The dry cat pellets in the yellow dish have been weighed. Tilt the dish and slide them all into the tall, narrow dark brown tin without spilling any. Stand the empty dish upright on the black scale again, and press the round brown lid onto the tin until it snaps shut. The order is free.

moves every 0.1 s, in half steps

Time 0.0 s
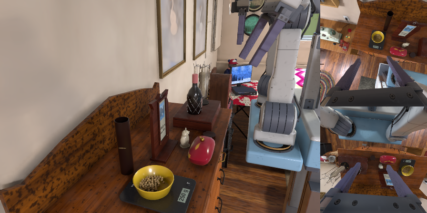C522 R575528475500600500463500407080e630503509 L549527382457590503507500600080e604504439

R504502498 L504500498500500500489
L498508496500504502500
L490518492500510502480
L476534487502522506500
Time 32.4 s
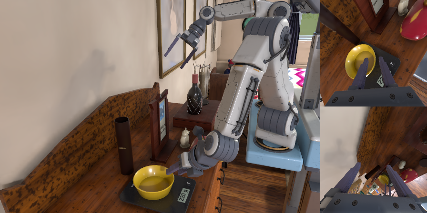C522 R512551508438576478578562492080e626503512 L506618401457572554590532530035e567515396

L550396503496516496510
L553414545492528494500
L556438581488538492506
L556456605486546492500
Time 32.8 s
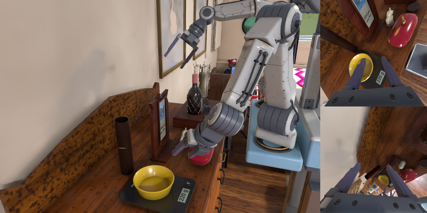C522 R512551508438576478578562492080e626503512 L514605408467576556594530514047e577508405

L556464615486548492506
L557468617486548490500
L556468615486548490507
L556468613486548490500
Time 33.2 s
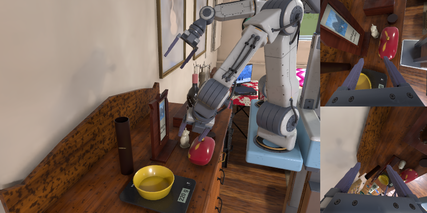C522 R512551508438576478578562492080e626503512 L523600426486582555596525487060e585504417

L556466613488548492505
L556466613488548492500
L556470613488548490504
L556480613486548490500
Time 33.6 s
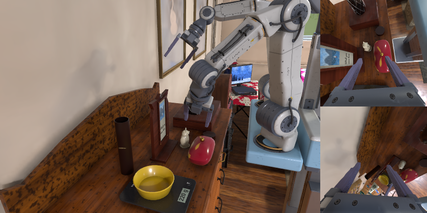C522 R512551508438576478578562492080e626503512 L531595444504586550590518460069e592503424

L556494611486548490503
L556518611486548492500
L554542609488548492500
L552566607488546490500
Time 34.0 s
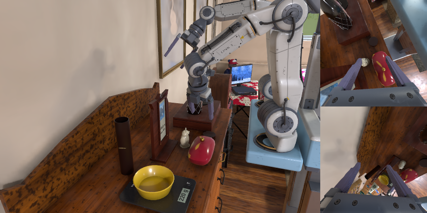C522 R512551508438576478578562492080e626503512 L539597462520590539577510437072e592503426

L550582601488544490500
L546586593490540492500
L542582583492536494500
L533568565494528496500
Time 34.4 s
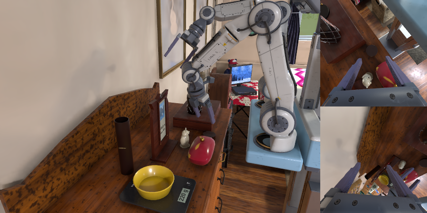C522 R512551508438576478578562492080e626503512 L546610476532591527561502421072e581505433

L523550548496520496500
L515530526
L508514512
hold
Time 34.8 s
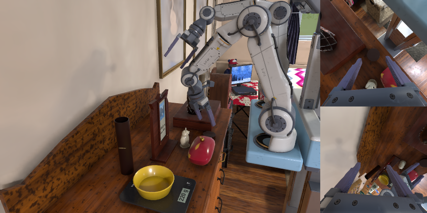C522 R512551508438576478578562492080e626503512 L548615481535591524556500417072e575507438

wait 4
L500500498
hold
hold
hold
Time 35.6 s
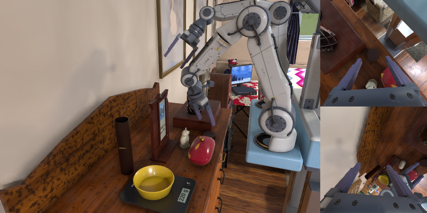C522 R512551508438576478578562492080e626503512 L548615481535591524556500417072e575507438

L504504500
L506520500
L510540504
L514566506
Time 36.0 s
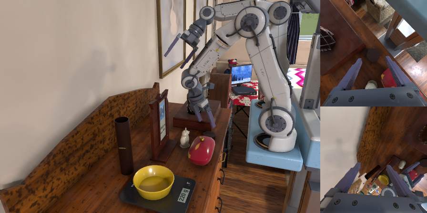C522 R512551508438576478578562492080e626503512 L548618481535591524556500417072e574507439

L518584510
L522586512
L522576512
L520562512
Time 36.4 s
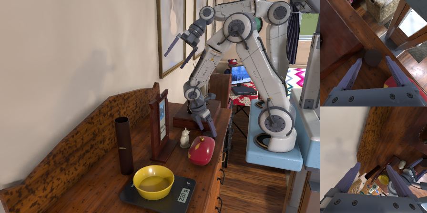C522 R512551508438576478578562492080e626503512 L551630483535590524556500417072e566511445

L518548510
L514532506
hold
hold
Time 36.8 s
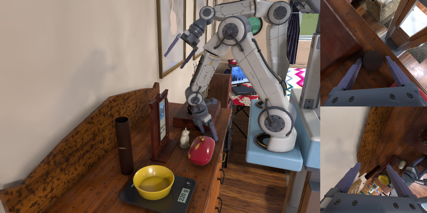C522 R512551508438576478578562492080e626503512 L553636484535591524556500417072e563514448

L502502500500500500460
L502502500500500500460
L502502500500500500460
L502502498500500500490
L502502498500500500490
L502502498500500500490
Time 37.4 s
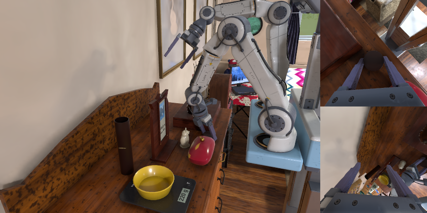C522 R512551508438576478578562492080e626503512 L553636485535590524556500417059e563514448

hold
hold
L504482500
L502460500
L502426500500496502500
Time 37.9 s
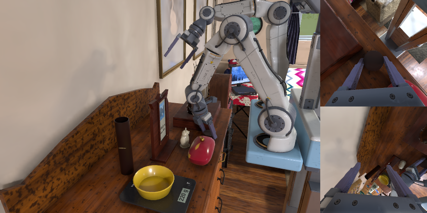C522 R512551508438576478578562492080e626503512 L553633485535590524556500417059e565513447

L500400498500492500500
L494380494500480500500
L488370490500468500500
L484368486500458500500
